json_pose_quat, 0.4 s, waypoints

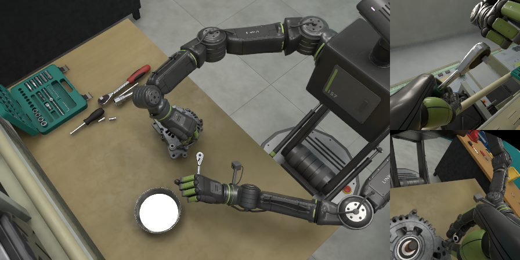R 527 -271 898, 1 -1 -100, -53 85 -1, 4, tips 15 38 124, 24 57 125, 6 57 125, -10 42 56, -22 42 51. L 665 -145 913, 74 -58 -34, -22 27 -94, 0, tips 26 -67 106, 21 -44 62, 5 -40 64, -10 -36 59, -18 -33 50. Camera 855 181 1968, -30 -37 -88, -76 65 -1
{"right": {"position": [0.527, -0.271, 0.898], "rotation": [0.006, -0.274, 0.962, -0.005], "gripper": 0.004, "thumb": [0.015, 0.038, 0.124], "index": [0.024, 0.057, 0.125], "middle": [0.006, 0.057, 0.125], "ring": [-0.010, 0.042, 0.056], "little": [-0.022, 0.042, 0.051]}, "left": {"position": [0.665, -0.145, 0.913], "rotation": [0.273, -0.327, 0.750, -0.506], "gripper": 0.000, "thumb": [0.026, -0.067, 0.106], "index": [0.021, -0.044, 0.062], "middle": [0.005, -0.040, 0.064], "ring": [-0.010, -0.036, 0.059], "little": [-0.018, -0.033, 0.050]}}

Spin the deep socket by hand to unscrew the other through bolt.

{"right": {"position": [0.525, -0.272, 0.898], "rotation": [0.006, 0.097, 0.995, -0.004], "gripper": 0.020, "thumb": [0.014, 0.030, 0.124], "index": [0.024, 0.064, 0.125], "middle": [0.006, 0.065, 0.125], "ring": [-0.010, 0.040, 0.062], "little": [-0.021, 0.040, 0.056]}, "left": {"position": [0.665, -0.146, 0.913], "rotation": [0.272, -0.328, 0.751, -0.505], "thumb": [0.027, -0.084, 0.091], "index": [0.020, -0.040, 0.061], "middle": [0.005, -0.040, 0.063], "ring": [-0.012, -0.038, 0.057], "little": [-0.016, -0.036, 0.049]}}
